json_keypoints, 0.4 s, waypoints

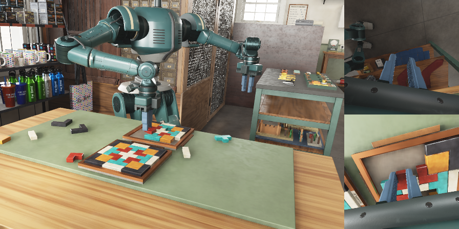R 394 -307 47, 1 1 -100, -47 88 1, 19. L 433 239 144, 0 1 -100, 100 0 0, 24. Base. Camera 1211 -902 403, -72 63 -29, 65 76 5
{"right": {"points": [392.5, -308.5, 167.4, 402.6, -324.3, 47.4, 384.6, -290.1, 47.6]}, "left": {"points": [432.4, 237.8, 264.1, 454.6, 238.7, 144.2, 410.9, 238.6, 144.0]}, "base": [0.0, 0.0, 0.000]}

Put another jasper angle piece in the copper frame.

{"right": {"points": [392.5, -308.5, 157.4, 406.1, -331.0, 37.3, 381.1, -283.5, 37.6]}, "left": {"points": [432.1, 237.3, 263.3, 454.7, 238.9, 143.5, 410.9, 239.0, 143.2]}, "base": [0.1, -0.1, 0.000]}
